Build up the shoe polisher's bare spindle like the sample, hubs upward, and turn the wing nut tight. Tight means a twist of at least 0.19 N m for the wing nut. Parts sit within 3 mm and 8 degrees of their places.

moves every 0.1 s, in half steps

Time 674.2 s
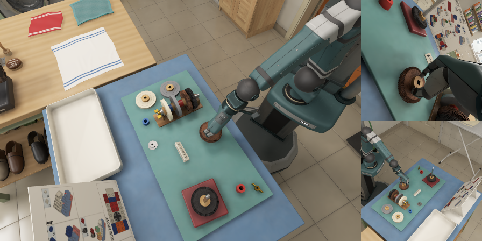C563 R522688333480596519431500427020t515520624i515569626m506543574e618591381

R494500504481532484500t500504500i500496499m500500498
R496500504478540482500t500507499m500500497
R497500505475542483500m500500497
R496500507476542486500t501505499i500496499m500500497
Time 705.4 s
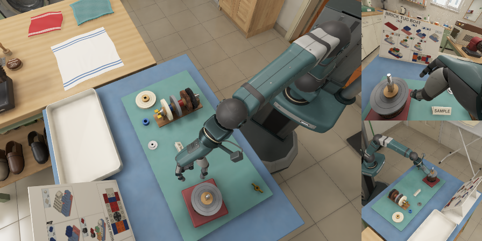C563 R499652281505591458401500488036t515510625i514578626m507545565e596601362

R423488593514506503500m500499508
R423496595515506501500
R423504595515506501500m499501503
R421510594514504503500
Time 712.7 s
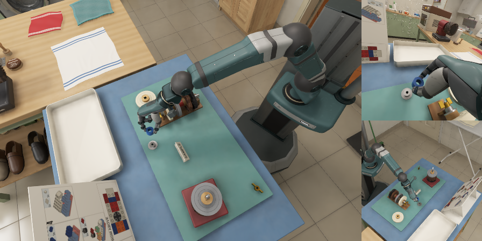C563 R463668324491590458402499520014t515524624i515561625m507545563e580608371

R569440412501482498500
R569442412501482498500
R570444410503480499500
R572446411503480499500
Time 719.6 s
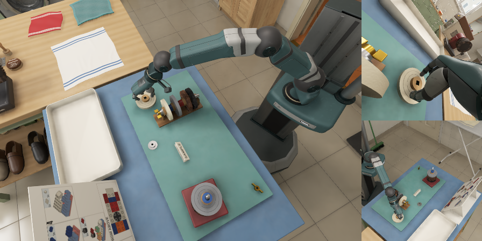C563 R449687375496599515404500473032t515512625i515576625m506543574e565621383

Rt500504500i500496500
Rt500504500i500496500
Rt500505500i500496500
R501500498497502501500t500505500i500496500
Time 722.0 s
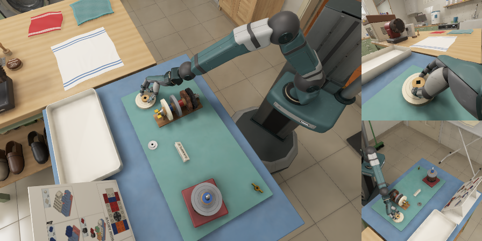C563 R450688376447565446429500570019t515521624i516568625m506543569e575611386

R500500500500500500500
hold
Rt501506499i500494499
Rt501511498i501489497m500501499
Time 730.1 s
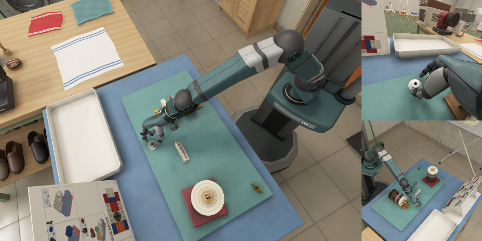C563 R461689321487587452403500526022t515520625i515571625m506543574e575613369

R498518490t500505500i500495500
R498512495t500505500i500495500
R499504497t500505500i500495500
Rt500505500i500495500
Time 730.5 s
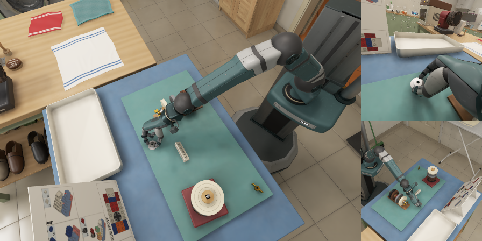C563 R461691320487587451403500526014t515525625i515566625m507543574e574614368

Rt500506500i500495500
Rt500506500i500495500
Rt500501500i500498500
Rt500506498i501493498
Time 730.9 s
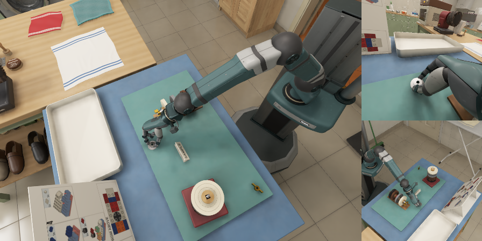C563 R461691320487586451403500526010t515528625i515563626m507543574e574614368

Rt501512496i502488496m500500497
Rt501517494i503484494
Rt500510497i501491497m500500497
Rt500508498i501493498m500500497
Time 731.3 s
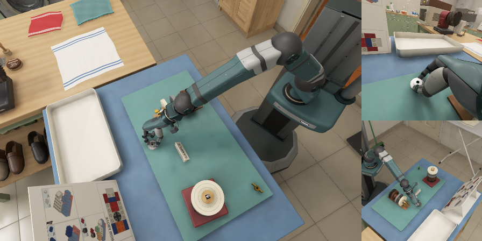C563 R461691320487587451403500526010t516528624i516563626m507543571e574614368

Rm500500497
Rm500500497
R501498498m500500497
R504490496500498500500
R510476489m500500497
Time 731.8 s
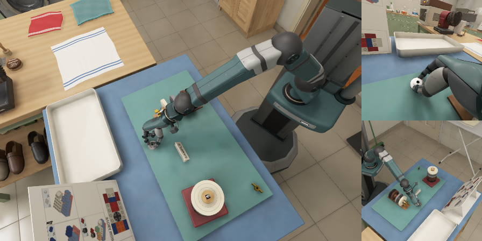C563 R461690320488587452403500525010t516528624i516563626m507544567e574614368

R521452477500496500500
R532432463500492500500
R547420447500488500500m500501499
R558416438500486500500i501492497
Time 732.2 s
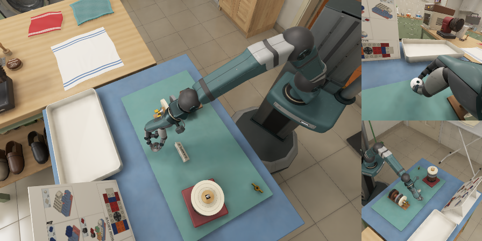C563 R468677313490587451402500520010t516528624i516563626m507544564e581609367

R565418430500486500500t500510498i501490497m500501499
R567422426500484500500t500511497i501488496
R566426423500484500500t501513497i502487496
R568428423500484500500t501515496i503485495m500500499
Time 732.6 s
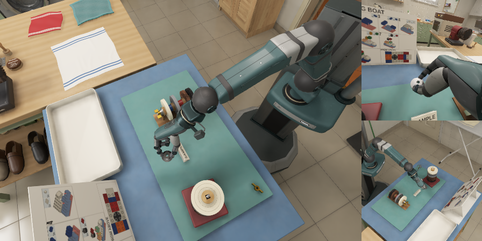C563 R482660297495587450400500509010t516528624i515563625m507545563e590603366

R571430422500482500500t501516496i503484495
R573432418500482500500t501516495
R574438416498482499500
R573444418498482499500
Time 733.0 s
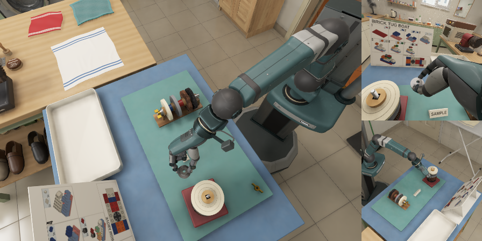C563 R497646281502587450400499496010t516529624i516564626m507545563e597601363

R569456421501482498500
R563470429501484498500
R547486447500488500500
R530494468
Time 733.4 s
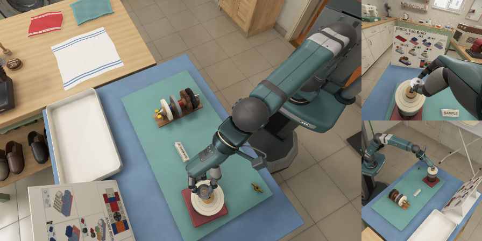C563 R509639268507587451401500485010t516529624i516564626m507545563e600601360

R514498485498498499500
hold
hold
hold
Rt500509498i501489497
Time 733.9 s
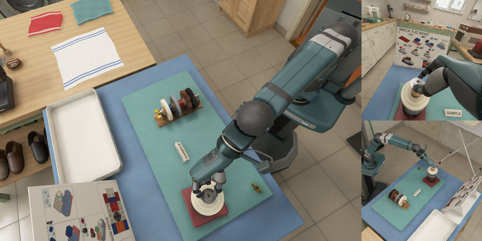C563 R512639265508586451401500484010t516529624i516564626m507545563e600601359

R502504501t500506499i501492498
R503506504
R503508504t500507498m500500501
R501508503i500492498
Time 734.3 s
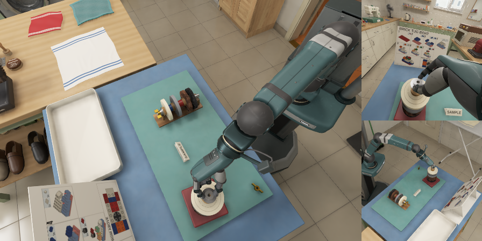C563 R512640265508586450401500484010t516529624i516563626m507545563e601600359

R500510500
R500510500
R500510500
R500510500
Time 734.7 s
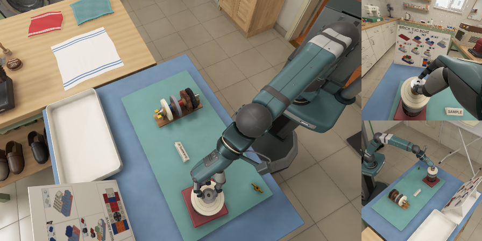C563 R512643265508586450401500484010t516529624i515564626m507545563e601600360

R500510500
R500510500
R500510500
R500510500
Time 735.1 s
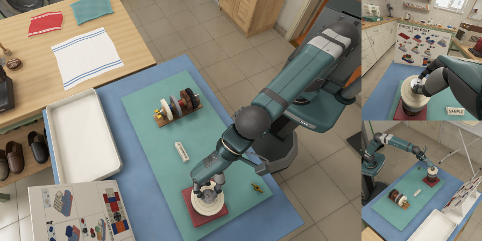C563 R512645265508586450401500484010t516529624i515564626m507545563e601600359

R500510500
R499510502
R501510503
R502508501
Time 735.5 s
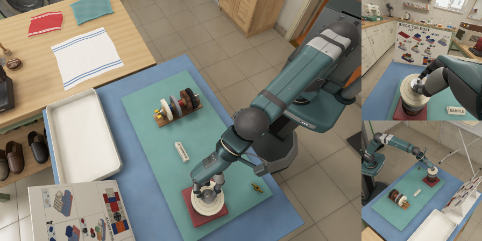C563 R512647265508586450401500484010t516529624i515564626m507545563e601600360

R500504500
hold
Rt500509498i502489497
Rt500511497i502488496
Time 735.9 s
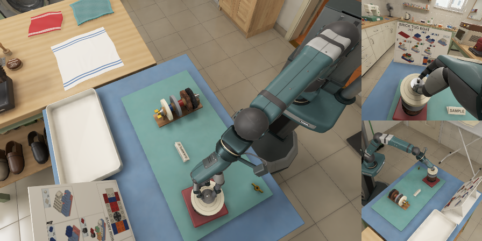C563 R512647265508586450401500484010t516529624i515564626m507545563e601600360

hold
R502492505t500506498i501494497m500500502
R505482516500502500500t500495500i500506500m500498504
R517468538498504499500t499487500i500513500m499499509
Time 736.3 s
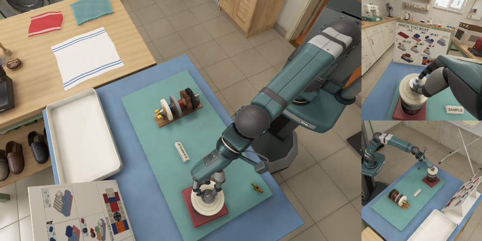C563 R513645268508586450401500485012t516528624i516566625m507543566e602600361

R535464556497506501500t499485500i499514500
R556488562496506500500t500490500m500501506
R575518560494504499500i500503500m500500503
R585548550492502498500
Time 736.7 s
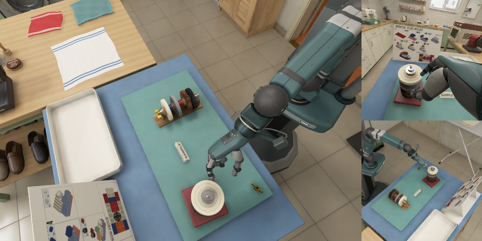C563 R526645280506584446401499488030t515515624i515578625m506543574e614593373

R587568537490502497500
R585582527490500497500
R584588520492496498500
R580594514492496498500
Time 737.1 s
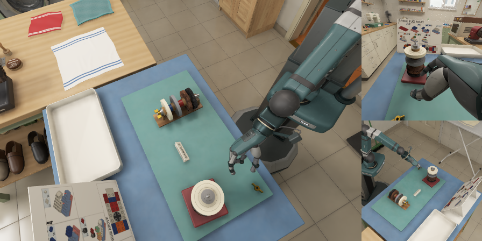C563 R544662286507579440401499487030t515515624i515578626m506543574e625591382

R575594507492494498500
R566588498493494496500
R555578492493494496500
R537558489
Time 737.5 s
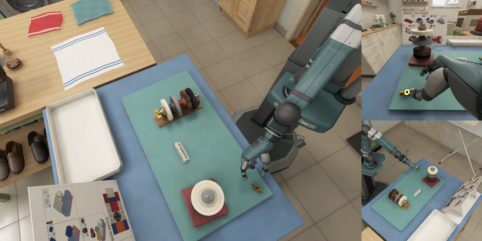C563 R557680285510576436401500484030t515515624i515578626m506543574e626591382

R521534490498496499500
R510514494
R504504497
hold
hold
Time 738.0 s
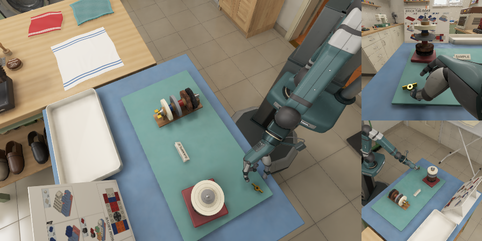C563 R559683284512575435402500482030t515515624i515578626m506543574e624591379

R501504494
R502512487500498500500
R504522479500496500500
R506530476500496500500
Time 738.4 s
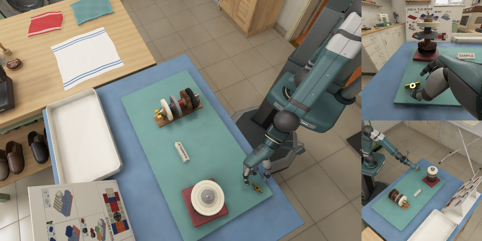C563 R560686282513575436402500481030t515515624i515578626m506543574e622591377

R506530476500496500500
R504524479500496500500
R503516486
R502508492
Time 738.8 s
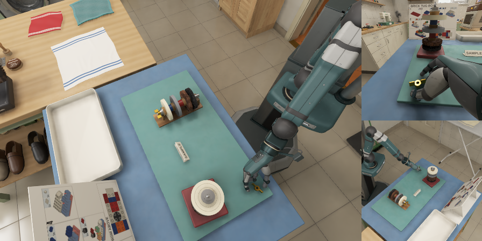C563 R561691277514576436402500478030t515515624i515578626m506543574e618593371

R502502496
hold
hold
Rt500506500i500495500
hold
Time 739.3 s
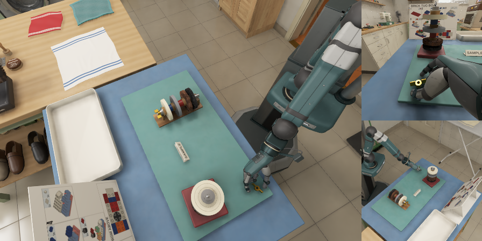C563 R561691277515575436402500478027t515518624i515576626m506543574e618593371

Ri500495500
Rt500504500i500494500
hold
Rt500503500i500494500
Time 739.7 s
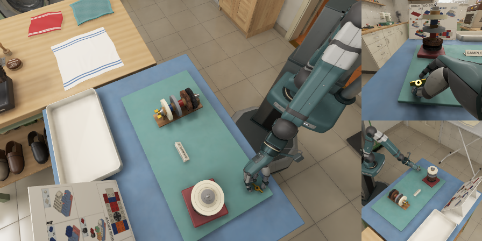C563 R561691277515575436402500478019t516522624i515570626m506543574e618593371

Rt500503500i500494500
Rt500503500i500494500
Rt500503500i500494500
Rt499504500i500494500
